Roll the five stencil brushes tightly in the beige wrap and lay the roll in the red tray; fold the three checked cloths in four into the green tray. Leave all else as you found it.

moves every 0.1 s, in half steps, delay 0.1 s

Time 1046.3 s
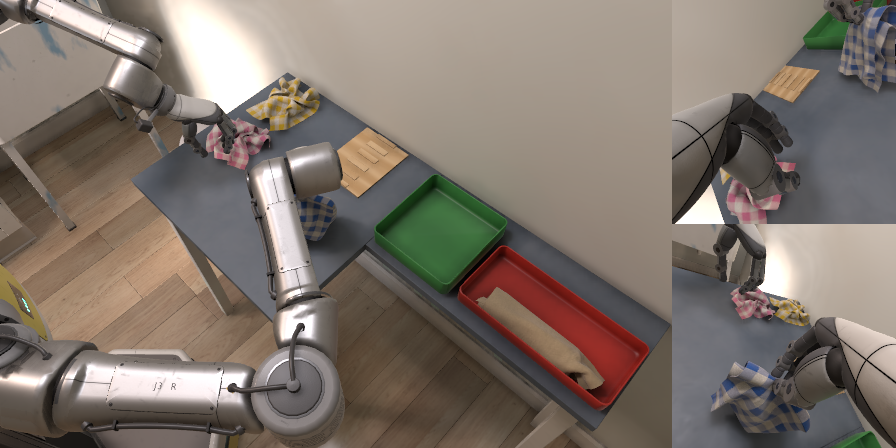C556 R473703402491600503491496600000t518546633i526561635m506562635r489557631e479654286 L419713445502600493405500468033t515474634i525425635m507424635r489424631e321630476

R535494462501534498500t502520491
R534494461500534500500t502520491
R534494461500536500500t502520491
R535494462498534499500t502520491
R537494463498532499500t502520491
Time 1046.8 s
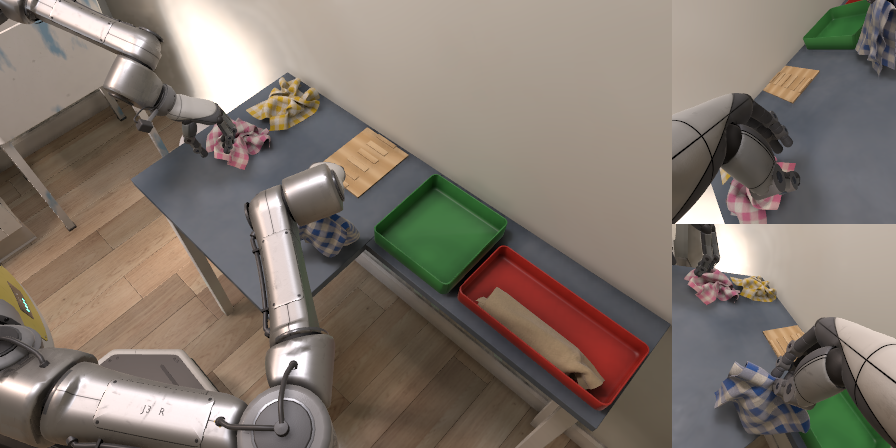C556 R482702392492600506523496597000t518546633i526561635m506562635r489557631e477652275 L419713445502600493405500468033t515474634i525425635m507424635r489424631e321630476

R539494465501530498500t502520491
R540498466501528498500t502520491
R544500467500526500500t502520491
R545498470500524500500t502520491
R545498470498524499500t502520491
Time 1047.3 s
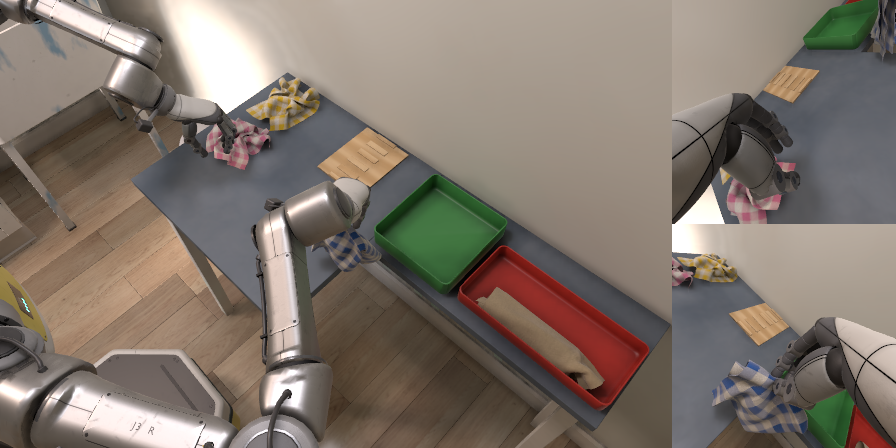C556 R495702383494600508549496587000t518546633i526561635m506562635r489557631e475651268 L419713445502600493405500468033t515474634i525425635m507424635r489424631e321630476

R545500470498524499500t502520491
R545500472500524500500t502520491e496494488
R545500470501524498500t502520491
R543498471501522498500t502520491
R538498473498520499500t502520491
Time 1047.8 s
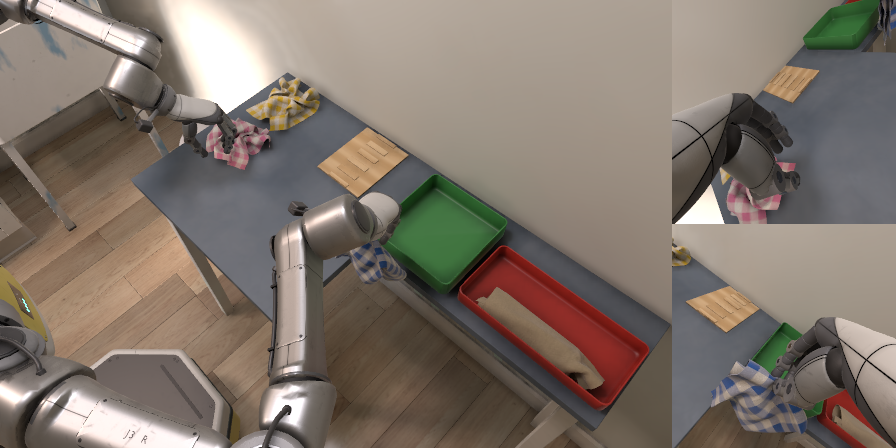C556 R506702376496600508565496576000t518546633i526561635m506562635r489557631e473650264 L420713445502600493405500468033t515474634i525425635m507424635r489424631e321630476

R529498479498516499500t502520491
R520498486501512498500t502520491
R509498493t502520491
R501498496t502520491
R498498499t502520491
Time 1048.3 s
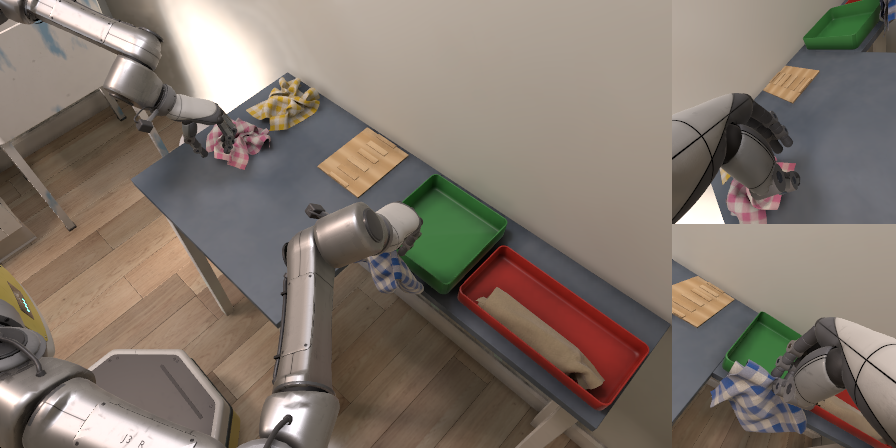C556 R512702372497600509572496569000t518546633i526561635m506561634r489557631e473650262 L420713445502600493405500468033t515474634i525425635m507424635r489424631e321630476

Rt502520491
Rt502520491
Rt502520491
Rt502520491
Rt502520491
